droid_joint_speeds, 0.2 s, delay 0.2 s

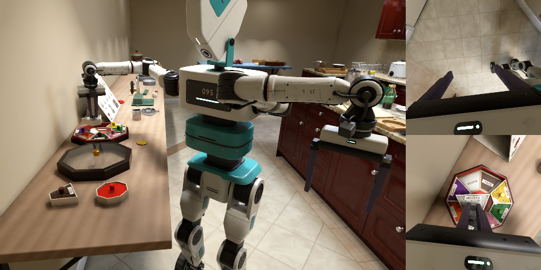R joints 80 120 -81 92 -96 90 -93, 148 -720 135, -8 -17 -98, -91 42 0, 18. L joints 106 -11 83 106 72 95 83, 330 500 221, 0 0 -100, 0 -100 0, 128. Torso joints 392. Base. Camera 976 511 587, -78 -50 -37, -55 84 4

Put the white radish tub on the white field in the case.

[0.01, -0.11, -0.19, -0.54, 0.09, -0.31, -0.86, 0.91, 0.00, 0.00, 0.00, 0.00, 0.00, 0.00, -0.01, 0.00, 0.000, 0.000, 0.000, 0.00]
